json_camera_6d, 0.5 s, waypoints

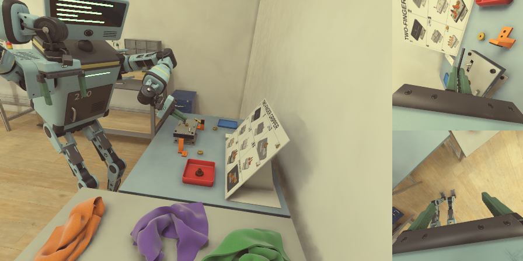R -444 -116 699, -7 89 44, -50 36 -79, 110. L -58 -58 986, 83 51 23, -56 74 38, 4. Base. Camera 531, 7 -89 -45
{"right": {"position": [-0.444, -0.116, 0.699], "rotation": [0.866, 0.272, -0.420, -0.497, 0.357, -0.791], "gripper": 0.110}, "left": {"position": [-0.058, -0.058, 0.986], "rotation": [-0.019, 0.443, -0.897, -0.559, 0.739, 0.376], "gripper": 0.004}, "base": [0.000, 0.000, 0.000]}

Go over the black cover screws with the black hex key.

{"right": {"position": [-0.444, -0.116, 0.699], "rotation": [0.866, 0.272, -0.421, -0.497, 0.358, -0.791], "gripper": 0.110}, "left": {"position": [-0.101, -0.027, 0.935], "rotation": [-0.023, 0.440, -0.898, -0.557, 0.740, 0.377], "gripper": 0.000}, "base": [0.000, 0.000, 0.000]}
